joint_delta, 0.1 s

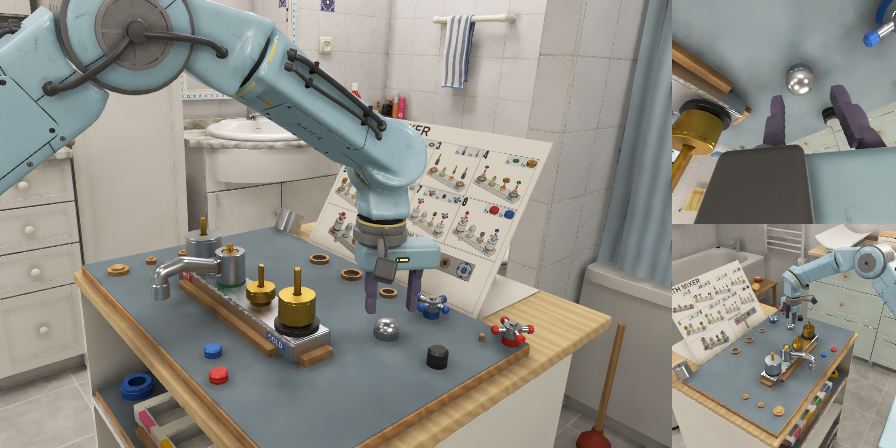R joints 15 45 9 77 -26 70 -85, 658 -111 869, 0 0 -100, 87 -50 0, 46. Torso joints 422. Base. Camera 188 -541 1179, 64 70 -30, 75 -66 4

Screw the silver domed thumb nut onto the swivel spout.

R500502500502501495503500 B500500500
